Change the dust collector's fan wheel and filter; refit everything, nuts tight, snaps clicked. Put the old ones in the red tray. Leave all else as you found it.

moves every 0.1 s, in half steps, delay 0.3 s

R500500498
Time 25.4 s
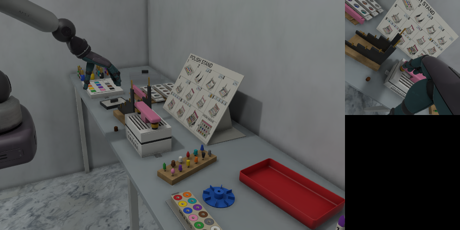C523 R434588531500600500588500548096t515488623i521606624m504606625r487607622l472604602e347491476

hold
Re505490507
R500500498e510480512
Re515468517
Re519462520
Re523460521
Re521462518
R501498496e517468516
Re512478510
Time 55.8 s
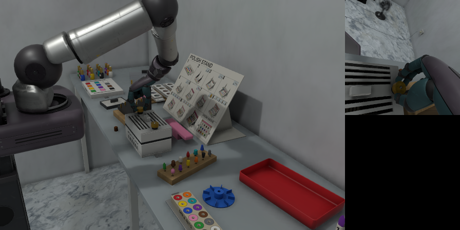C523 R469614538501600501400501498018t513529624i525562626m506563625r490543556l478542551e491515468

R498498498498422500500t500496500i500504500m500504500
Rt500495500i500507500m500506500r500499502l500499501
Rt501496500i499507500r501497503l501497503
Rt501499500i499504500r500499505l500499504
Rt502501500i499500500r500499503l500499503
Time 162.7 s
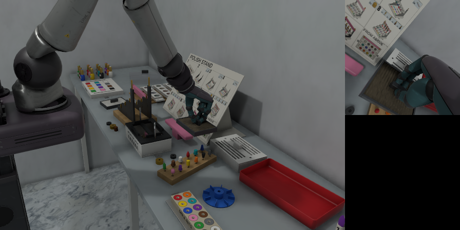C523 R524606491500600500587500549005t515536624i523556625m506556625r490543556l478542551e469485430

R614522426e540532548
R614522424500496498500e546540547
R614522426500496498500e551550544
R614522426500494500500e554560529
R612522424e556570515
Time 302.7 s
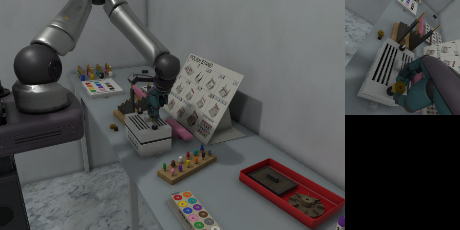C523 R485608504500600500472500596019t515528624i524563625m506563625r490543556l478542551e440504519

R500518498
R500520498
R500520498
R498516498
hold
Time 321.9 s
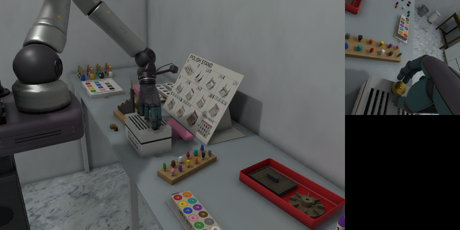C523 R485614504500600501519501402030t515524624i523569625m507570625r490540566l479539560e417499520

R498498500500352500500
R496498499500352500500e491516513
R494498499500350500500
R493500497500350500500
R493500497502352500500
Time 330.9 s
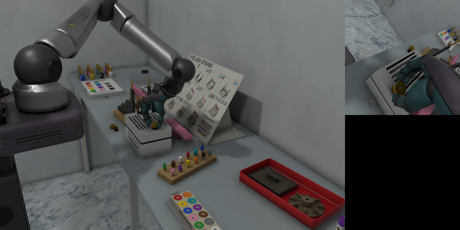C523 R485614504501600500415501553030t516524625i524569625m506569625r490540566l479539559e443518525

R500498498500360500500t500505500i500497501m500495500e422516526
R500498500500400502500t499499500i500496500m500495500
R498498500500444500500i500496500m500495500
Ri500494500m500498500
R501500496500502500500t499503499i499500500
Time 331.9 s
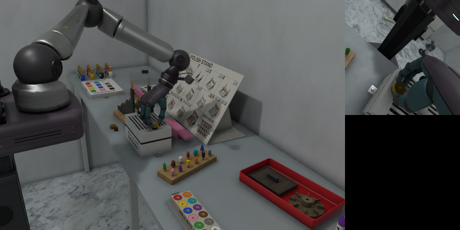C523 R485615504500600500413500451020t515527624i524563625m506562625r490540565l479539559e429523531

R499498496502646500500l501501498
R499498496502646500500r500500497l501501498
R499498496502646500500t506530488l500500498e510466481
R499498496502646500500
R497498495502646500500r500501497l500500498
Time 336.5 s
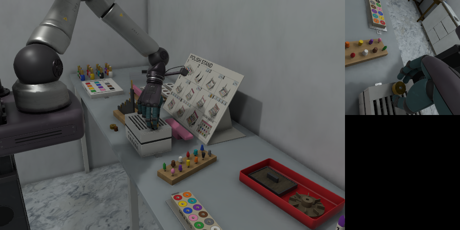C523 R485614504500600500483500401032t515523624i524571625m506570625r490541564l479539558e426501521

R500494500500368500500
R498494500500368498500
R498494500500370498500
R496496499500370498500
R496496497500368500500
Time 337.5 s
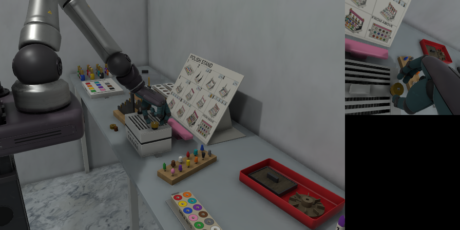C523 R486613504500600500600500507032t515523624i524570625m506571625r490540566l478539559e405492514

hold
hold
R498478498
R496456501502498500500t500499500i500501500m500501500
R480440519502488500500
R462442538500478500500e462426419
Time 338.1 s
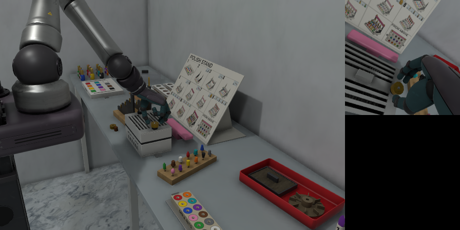C523 R485612504500600499596500529032t515523624i524570625m506571625r490540566l478539559e406496517

R439464562500466500500
R426486575500460500500
R421504583500454500500
R421510585500454500500
R421512585500452500500e447516500
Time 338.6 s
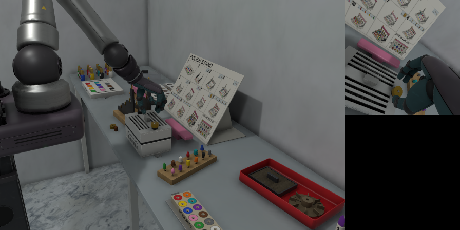C523 R480603509500600500593500538034t515522624i524571625m506571625r490540566l478539559e402483505

R419516584502454500500e448520504
R417522584502452500500e451528511
R417530584502454500500e458532518
R419540584500452500500e458544529
R419552584500454500500e458558539
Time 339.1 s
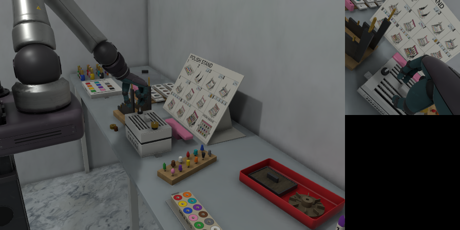C523 R464605526500600499576500566034t515522624i524571625m506571625r490540566l478539559e391485503

R421562583500454500500e459572545
R423572581502456500500e460580549
R434582569502460500500e464592552
R446586557502468502500e468596551
R465580536502478502500
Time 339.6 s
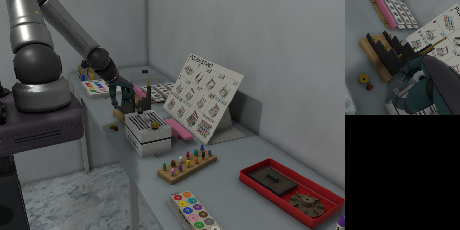C523 R448614544501600499550500586034t515522624i524571625m506571625r490540566l478539559e382494509

R480566519
R493540507
R498520500
hold
hold
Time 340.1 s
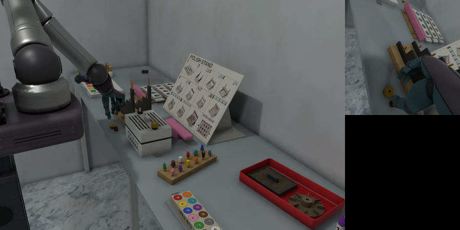C523 R437630555500600500531500595034t515522624i524571625m506571625r490540566l478539559e376512518

hold
R501504496500512500500
R503514496500524500500
R503528496500530500500
R503540496500528500500
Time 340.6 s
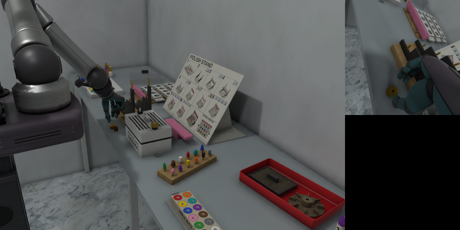C523 R437633556500600500530500595034t515522624i524571625m506571625r490540566l478539559e375515519

R501544496e478548510
R501540496
R500526498
hold
hold
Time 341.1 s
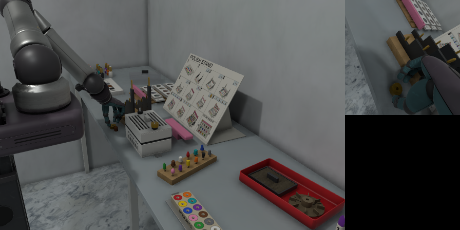C523 R437639555500600500546500589034t515522624i524571625m506571625r490540566l478539559e373519520

Rt500504500i500495500m500495500
hold
Rt500504500i500495500
Rt500503500i500495500m500495500
Rt500503500i500495500m500495500
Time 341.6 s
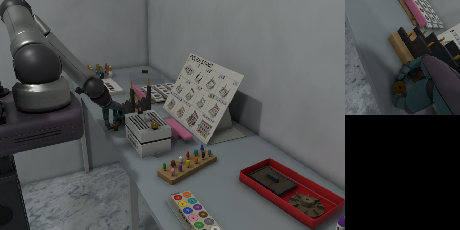C523 R437642555500600500546500589030t515524624i524569625m506569625r490540566l478539559e371523521

Rt500503500i500495500
Ri499498499m500499499
Rt501513497i499495498m500496498r500500498l501500499
Rt502522493i498491497m500492496r500500497l501500497
Rt502524492i498489497m499490496
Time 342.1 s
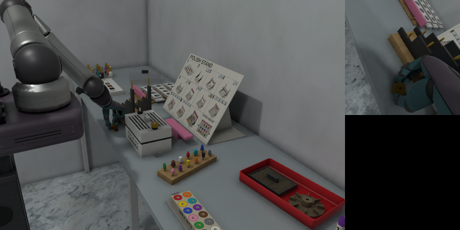C523 R437642555500600500546500589022t515526624i524563626m506564625r490540566l478539559e371523521

Rt502523492i498487496m499488495r500500497
Rr500500497l501501498
Rl501501498
Rm500489496r500500497l501501498
Rl500500498
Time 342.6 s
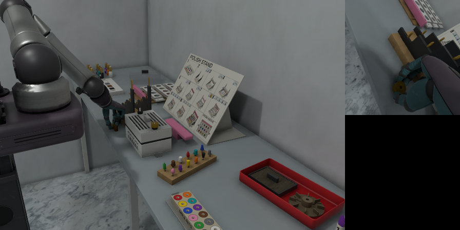C523 R437642555500600500546500589019t515530624i524563625m505563625r490540562l479539556e371523521

Rr500501497l500500498
hold
R500488498r500501498l500501498
R500470498
R500446498
R500426498r500501499l500501499
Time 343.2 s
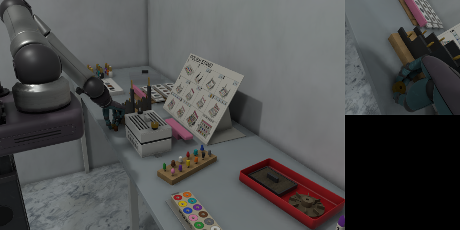C523 R437642555500600500546500589018t515529624i524563625m505563625r490541558l479540553e371523521

R506416491500494500500e521412465
R515414485500484498500
R524422472500470500500
R533434466500460500500
R538448460500454500500
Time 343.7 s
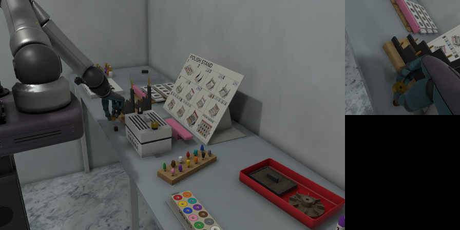C523 R438630555500600500545500589018t515529624i524563625m505563625r490542556l478542551e374512517

R540456459500452500500
R541460457500450500500e565478510
R541460457500450500500e565482510
R542462459500450500500e565488512
R545462466500450502500e567488513
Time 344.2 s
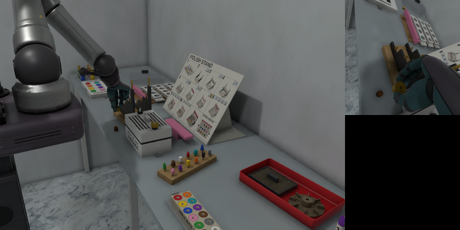C523 R445618548500600500518500598018t515529624i524563625m506563625r490542556l478542551e385500515

R548462475500450502500
R553464480500450502500
R554466484500450500500
R556470484500450500500
R556476484500450500500
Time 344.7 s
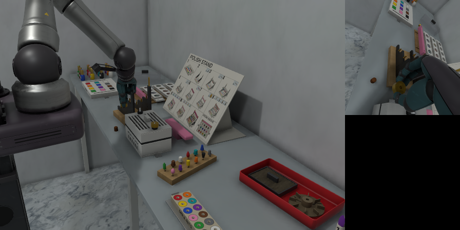C523 R454610542500600500482500598018t515529624i524563625m506563625r490542556l478542551e399497517

R556482484500452500500
R549496487500456500500
R536514491500466500500e546536523
R524524492500478500500
R511520496
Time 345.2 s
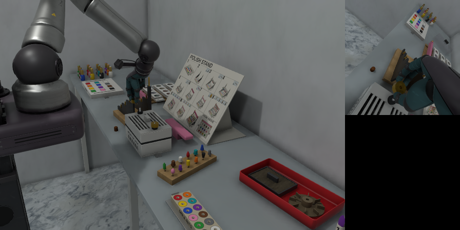C523 R465605539500600500450500586018t515530624i524563625m506563625r490542556l478542551e413498520

hold
hold
hold
R499506496
R499512494
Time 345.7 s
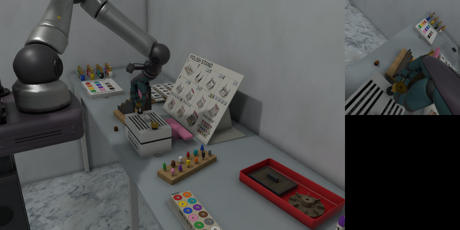C523 R469608538500600500439500579018t515530624i524563625m506563625r490542556l478542551e420504523

R499518494
R499518496
R498520498
R498520498
R498516498t501522493r499501500
hold
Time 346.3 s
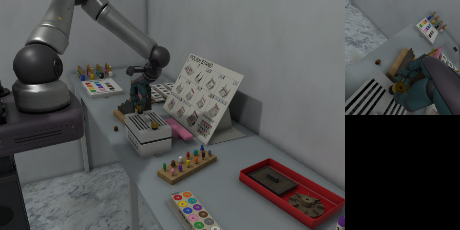C523 R469611538500600500439500579018t515530624i524563625m506563625r490542556l478542551e421505524

hold
hold
R498500498500544500500
R498500498500588500500e456474487
R498500498500624500500
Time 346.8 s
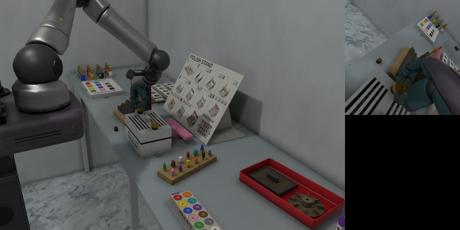C523 R469614538500600501439500579018t515529624i524563625m505563625r490543556l478542551e422507525

R498500498500638500500e411462477
R501500496500642500500
R501500496500642500500e388468466
R501500496500642500500
R499500496500642500500
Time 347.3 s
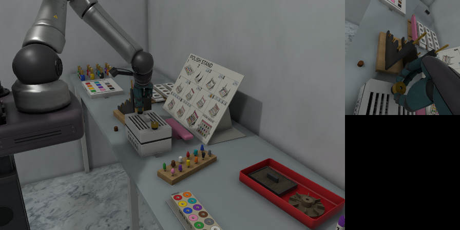C523 R469614538500600500499500600018t513529624i524562625m506563625r489543556l478542551e413502522

R499500494500644500500t503523492
R499500494500644498500
R499500496500642498500
R499500496500642500500e506496499
R499500496500642500500
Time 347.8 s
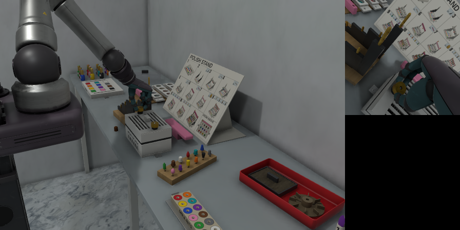C523 R469614538500600500583500556018t513529624i524562625m506563625r489543556l478542551e394494514

R499500496500642502500e535524531
R497500495498640502500
R497500495500640502500
R497500495500640502500t504523492
R497500495500640502500
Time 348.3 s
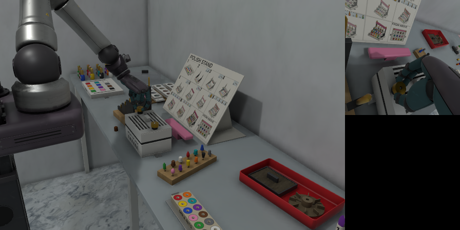C523 R469614538501600501592500460018t514529624i524562625m506563625r489543556l478542551e394494513

R499500496500640502500
R498500498500640502500t502518495i498491497m500492497
R498500498500640502500t500506499i499497499m500497499
R498500498500632502500t500499500i500501500m500501500
R498500498500594502500t500497500i500503500m500503500
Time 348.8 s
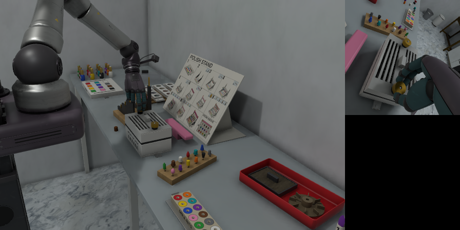C523 R469614538501600501517500401018t515529624i524562625m506563625r489543556l478542551e406504523

R498500498502552502500t500496500i500504500m500505500
hold
Ri500503500
Ri500502500r500498504l500499501
Rm500501500r500499503l501498505
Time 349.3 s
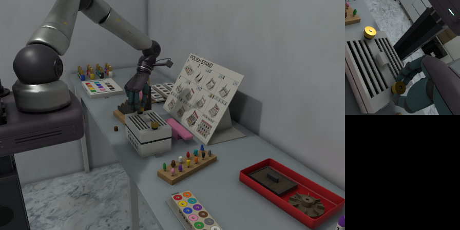C523 R469614538500600500449500414026t514525624i524566625m506567625r489543556l478542551e421510526

Ri500501500r500498507l500498504
R501498496500492500500m501501500l501498504
R501498496500454498500r500500504l501499505
R500498498500410498500t501500500r500500502l501500504
R496498499500374498500r500500502
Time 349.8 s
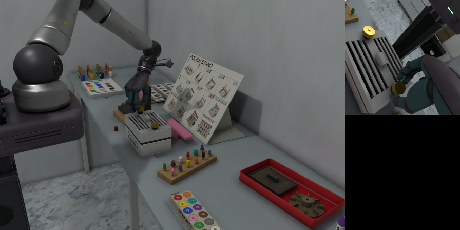C523 R469614538500600500448500415030t514524624i524569625m506569625r490541561l478540555e421509526

R496498497498358500500
R498498498498352500500l500500501
R500498498498350500500r500500501
R498498498498350500500
R498498498500350498500
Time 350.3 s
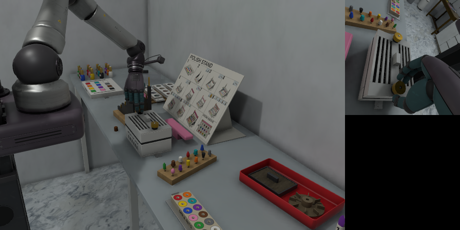C523 R469614538500600501514501401030t515524624i524569625m507569625r490541565l479539559e411506524

R496498497500352498500
R498498498500352498500
R496498499500352498500
R496498497500350500500
R494500497500350500500e486516510
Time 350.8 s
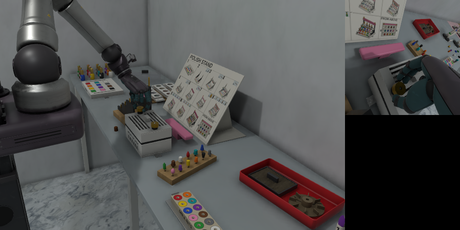C523 R470614538500600500592500462030t515524624i524569625m507569625r490541566l478539560e396495515

R495500495500350500500
R495500495500352500500e536544546
R495498495500352500500
R497498493502352500500e601540548
R499498494502352502500
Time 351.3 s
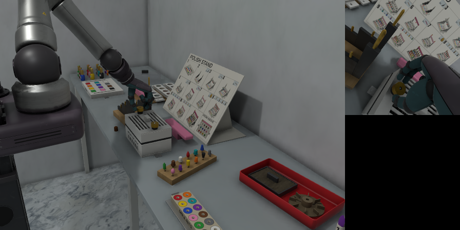C523 R469614538500600499579500561030t515524624i524569625m507569625r490541566l478539560e393494513

R502498492502352502500e613544538
R501498494500352502500e602548532
R502498492500352502500
R501498494500352502500
R501498494500352502500e552554524
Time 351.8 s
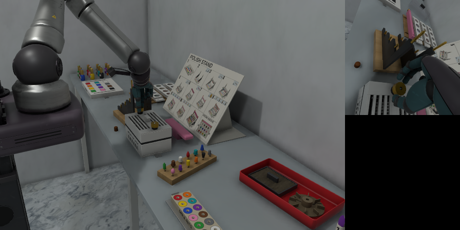C523 R469614539501600500487500599030t515524624i524569625m507569625r490541566l478539560e410502522

R501500494500352502500
R501500494500352502500
R501500496498352502500
R500498498498352502500
R500498498498352500500t500505500i500495500m500495500e458538518
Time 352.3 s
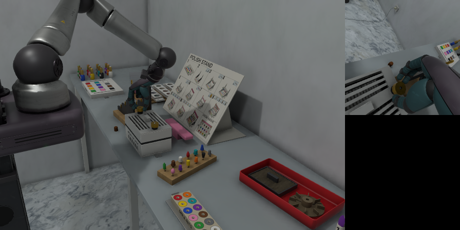C523 R469614538501600500408501539030t515524624i524569625m507569625r490541566l478539560e423511527

R500498498500354500500
R500498498500362500500t500505500i500495500m500495500
R500498500500400500500t499500500i500495500m500495500
R498498500498444500500i500495500m500495500
Rt498501500i500499500m500499500
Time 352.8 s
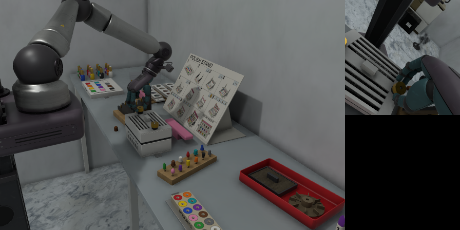C523 R469614538500600501420501440023t516527625i524565625m507565625r490541566l478539560e418519531

R500498498500502500500t500512497i499496498m499497498r500500499l501500499
R500500498500546500500t501520494i498493497m499494496r500500497l501500497
R501500496502592500500t502520494i498492497m499492496
R499498496500628500500i498491498m500492497r500500497
R499498496502642500500t503519494i498490497m500492497r500500497l501500497
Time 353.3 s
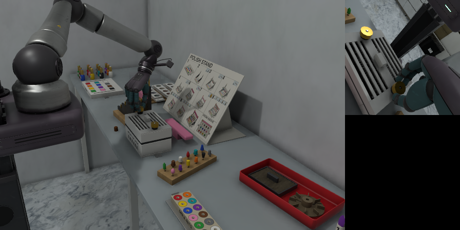C523 R469614538500600500444500417022t516526625i524563626m506563626r490541566l479539560e412520531

R499498496500648500500t503521494i498489497m500491497e543474486
R499498496502650500500t504524492i498488496m500490496r500500497
R499498496502650500500t504525492m500489496r500501497l500500498
R499498496502650500500l500500498e496458481
R498498498502650500500r500501497l500501498
